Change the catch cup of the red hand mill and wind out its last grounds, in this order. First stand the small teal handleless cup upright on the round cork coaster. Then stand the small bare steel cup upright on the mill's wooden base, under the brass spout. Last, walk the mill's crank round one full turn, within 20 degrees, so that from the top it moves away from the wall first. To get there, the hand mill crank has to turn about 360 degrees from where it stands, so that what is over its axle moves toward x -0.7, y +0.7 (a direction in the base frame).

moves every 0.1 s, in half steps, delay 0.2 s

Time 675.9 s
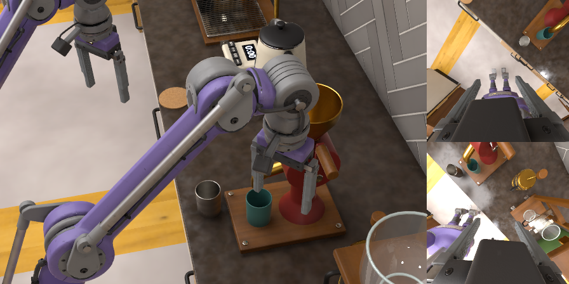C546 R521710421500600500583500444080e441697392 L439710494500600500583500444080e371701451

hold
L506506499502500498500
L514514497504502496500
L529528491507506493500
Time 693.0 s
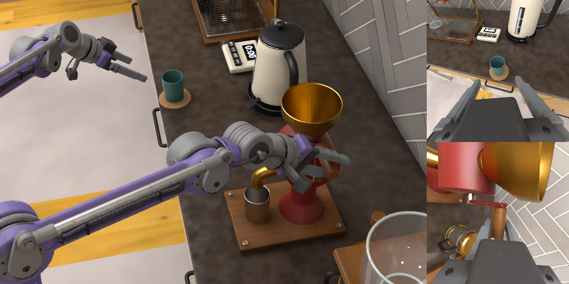C546 R554736461575559530559420511024e419690388 L441766581561571536551500414080e357703467

R500500500500500500496
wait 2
R486500497500500500507
R469504493
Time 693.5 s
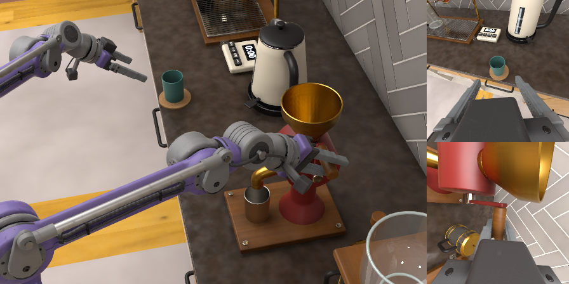C546 R554736461575559530559420511024e419690388 L441766581561571536551500414080e357703467

R449512489
R436522488
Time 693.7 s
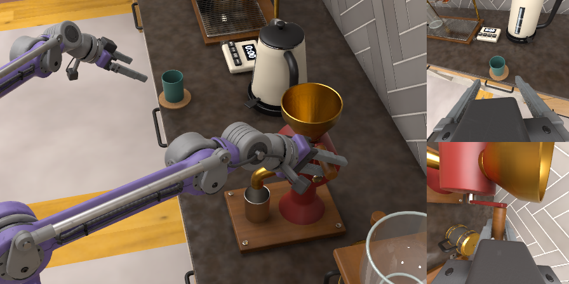C546 R552736461575559530558420511024e418690387 L441766582561571536551500414080e357703467

R436540488
R438556488
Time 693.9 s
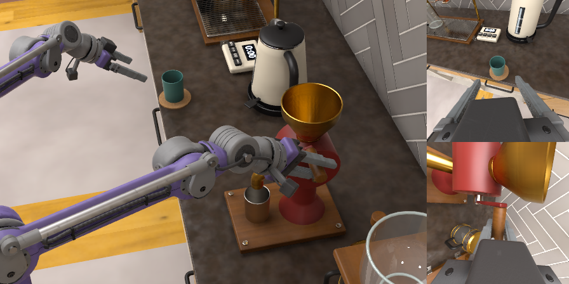C546 R546737459575558530558419511023e414689385 L441766581561571536551500414080e357703467

R449568491 L502500502
R461576492
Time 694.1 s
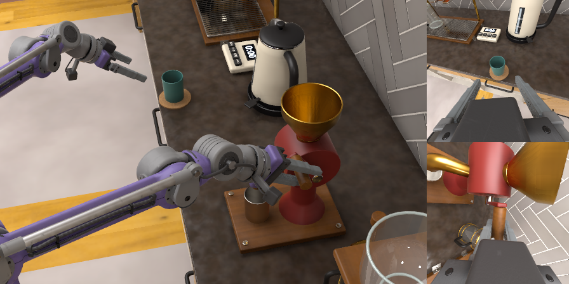C546 R539741458575559530558419511023e409689382 L441766581561571536551500414080e357703467

R478582496
R492584499
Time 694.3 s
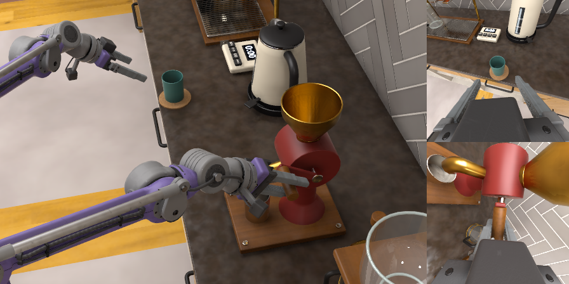C546 R534748457575558530558419511023e405689379 L441766581561571536551500414080e357703467

R508584503
R525582506
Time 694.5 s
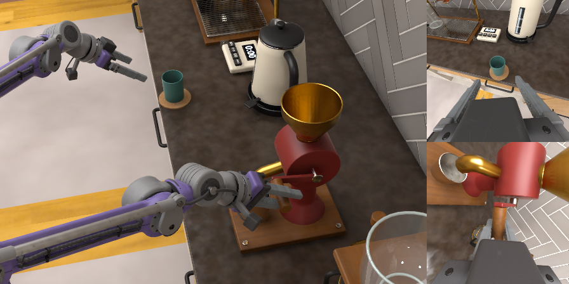C546 R532757457575559530558419511023e405689379 L441766582561571536551500414080e357703467

R543576510
R558568512
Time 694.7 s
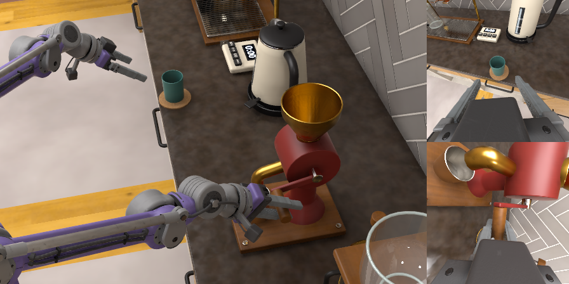C546 R534766457575558530558419511023e409689381 L441766581561571536551500414080e357703467

R574556515
R586544517
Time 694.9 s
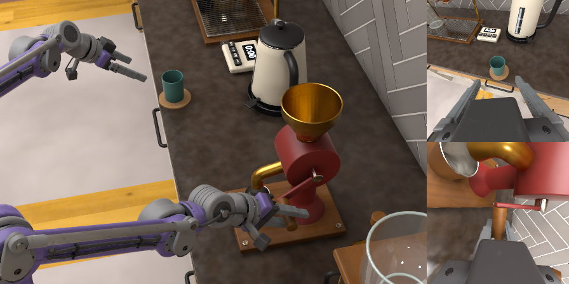C546 R538774458575559531559420511023e415690386 L441765581561571536551500414080e357703467

R594524518
R594506518
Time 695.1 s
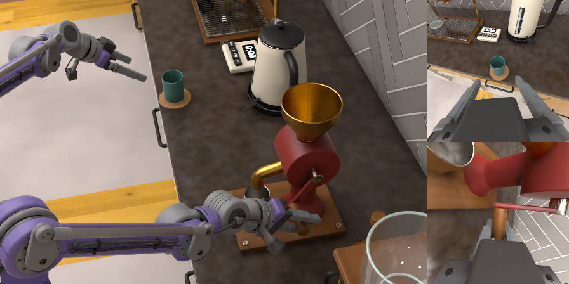C546 R546780459575559530559420511023e423692391 L441766582561571536551500414080e357703467

R586482517
R576462514
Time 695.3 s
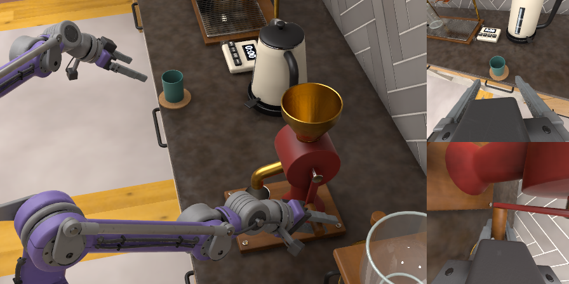C546 R556783461575559530559420511024e431695396 L441766582561571536551500414080e357703467

R564444512
R549432509
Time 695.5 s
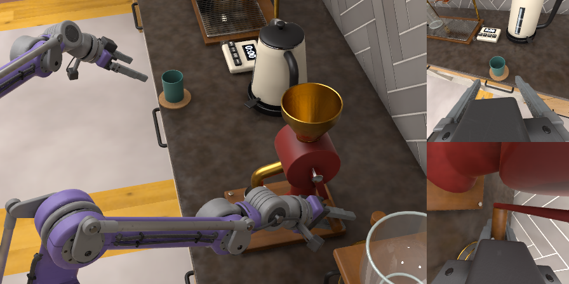C546 R565781463575559530559420511024e437697399 L441766582561571536551500414080e357703467

R531420505
R516414502
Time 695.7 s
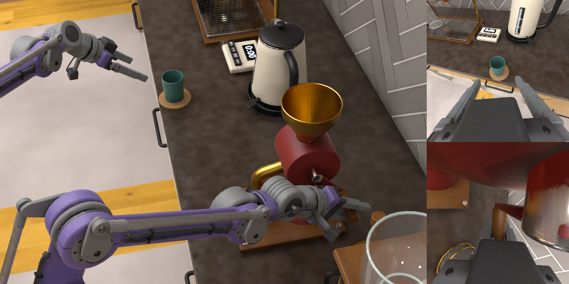C546 R573775464575559530559420511024e441699400 L441766582561571536551500414080e357703467

R500410500
R488410497
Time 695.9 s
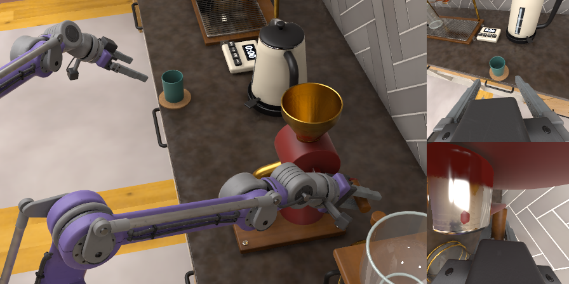C546 R576766465575559530559420511024e441699400 L441766582561571536551500414080e357703467

R473418495
R459422492
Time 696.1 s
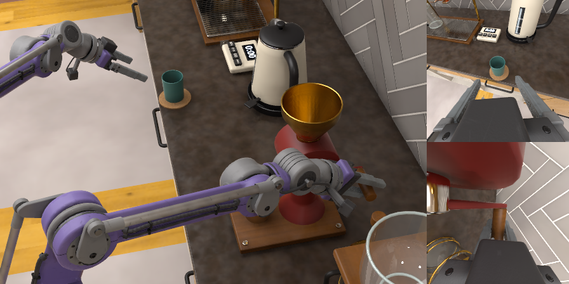C546 R576756465575559530559420511024e440698399 L441766582561571536551500414080e357703467

R442430488
R430438485
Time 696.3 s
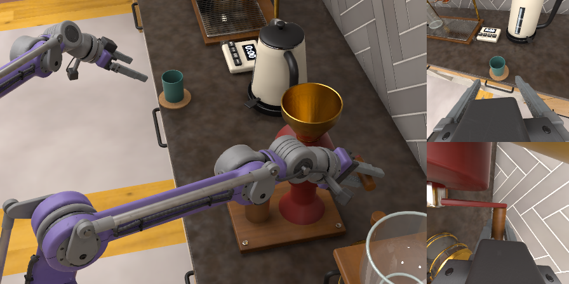C546 R573748465575559530559420511024e436697397 L441766582561571536551500414080e357703467

R424454484
R424468486
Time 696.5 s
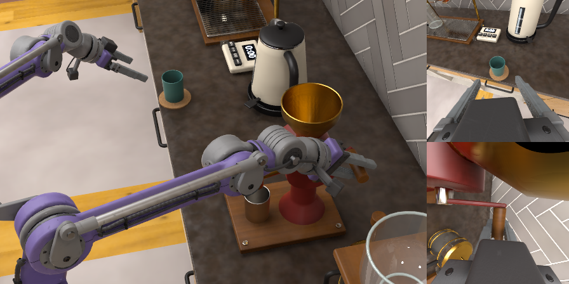C546 R567740463575559530559420511024e431694394 L441766582561571536551500414080e357703467

R438482488
R455492491
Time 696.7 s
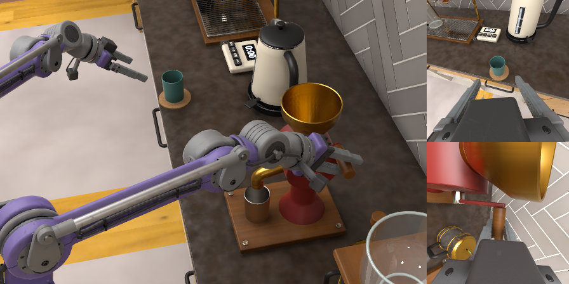C546 R559736462575559530559420511024e424692391 L441766582561571536551500414080e357703467

R473496495
hold
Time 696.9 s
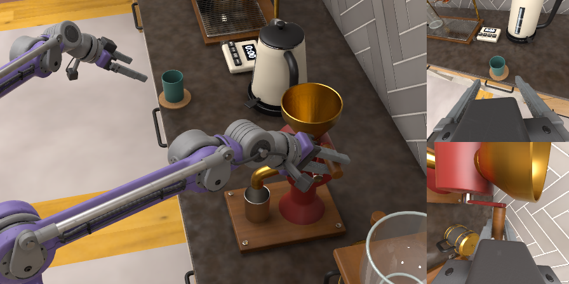C546 R554735461575559530559420511023e419690388 L441766582561571536551500414080e357703467

hold
hold
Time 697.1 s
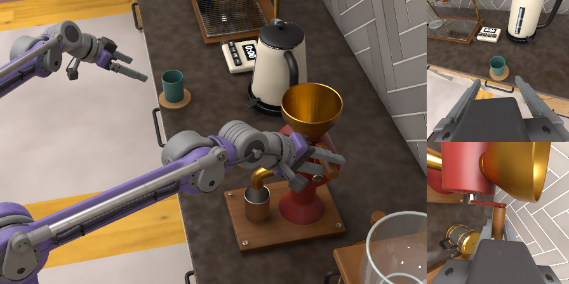C546 R552734461575559530559420511024e417690387 L441766582561571536551500414080e357703467

R494498499500500502524
hold
R496498498
hold
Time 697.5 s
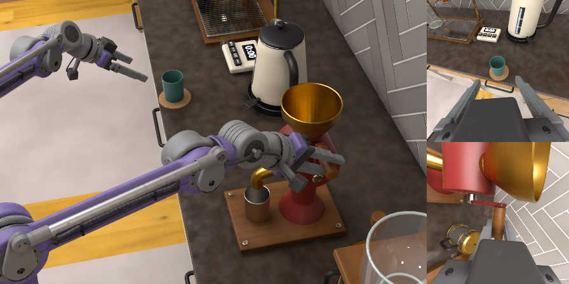C546 R552734460575559530559420511024e417690387 L441766582561571536551500414080e357703467

hold
hold
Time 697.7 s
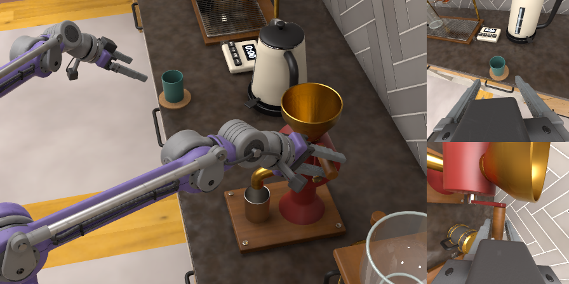C546 R551734460575559530559420511041e416690387 L441766582561571536551500414080e357703467

R496498498500500500532
R485488495
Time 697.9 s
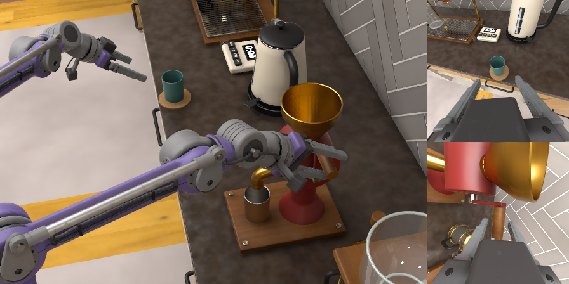C546 R551734460574560530559420511048e416690387 L441766582561571536551500414080e357703467

R469474487
R448460479
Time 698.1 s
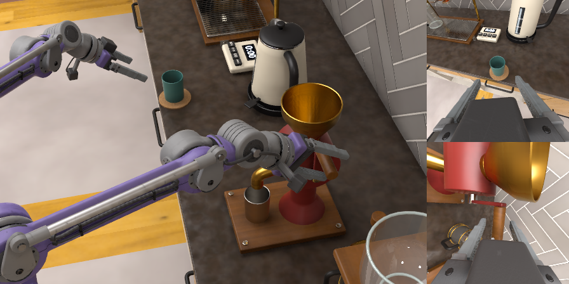C546 R551734460574560530559420511062e416690386 L441766582561571536551500414080e357703467

R433448473
R424440470
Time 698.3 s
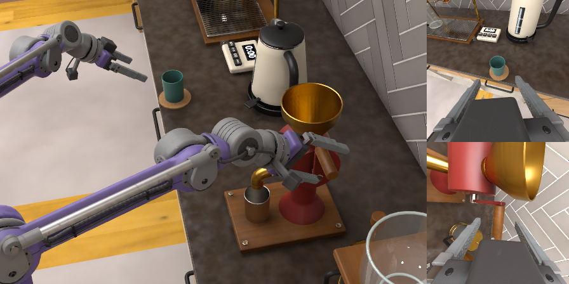C546 R548731459574560530559420511080e413689384 L441766582561571536551500414080e357703467

R424438470
R429444471
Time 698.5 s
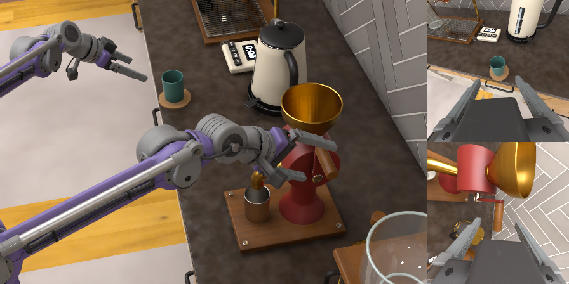C546 R540725456574560530559420511080e407689380 L441766582561571536551500414080e357703467

R443456478
R464470486
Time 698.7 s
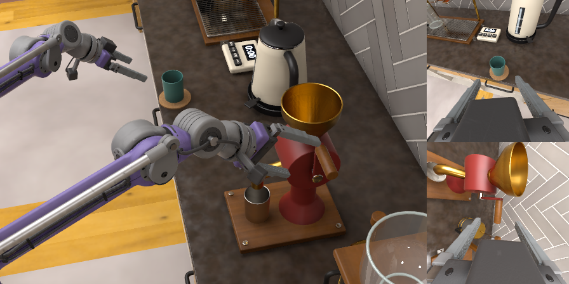C546 R531718452574560530559420511080e400689375 L441766582561571536551500414080e357703467

R483484492
R494494497
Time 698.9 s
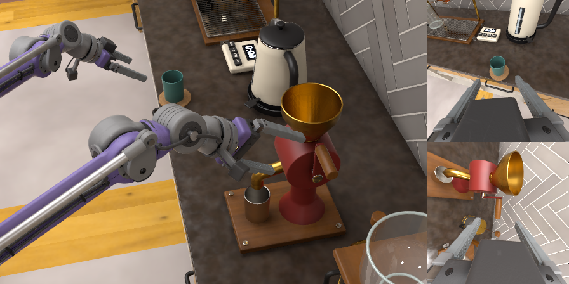C546 R525713450574560530559420511080e395690372 L441766582561571536551500414080e357703467

hold
hold
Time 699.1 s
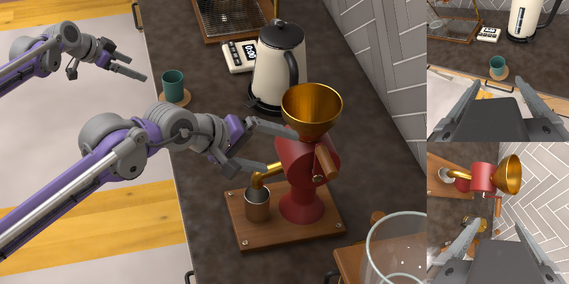C546 R522711449574560530559420511080e393690370 L441766582561571536551500414080e357703467

hold
hold
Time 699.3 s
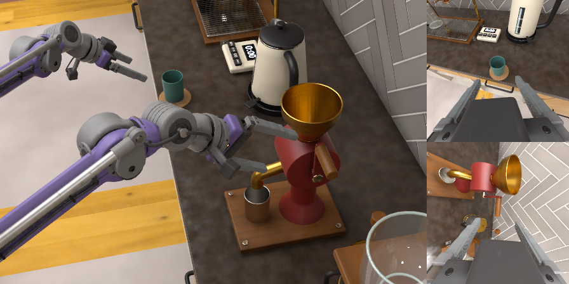C546 R522711449574560530559420511080e393690370 L441766582561571536551500414080e357703467

hold
hold
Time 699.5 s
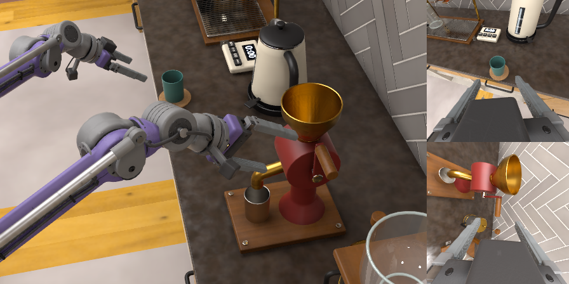C546 R522711449574560530559420511080e393690370 L441766582561571536551500414080e357703467

hold
hold
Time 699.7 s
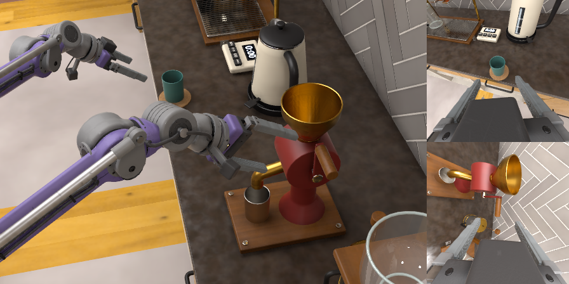C546 R522711449574560530559420511080e393690370 L441766582561571536551500414080e357703467

hold
hold
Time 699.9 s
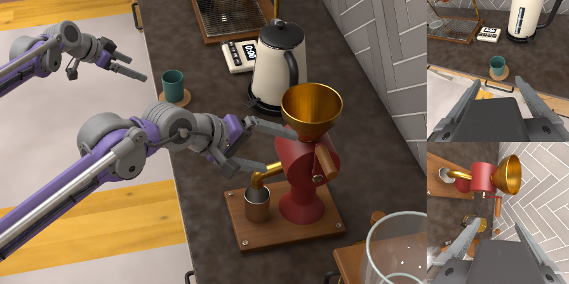C546 R522711449574560530559420511080e393690370 L441766582561571536551500414080e357703467

done
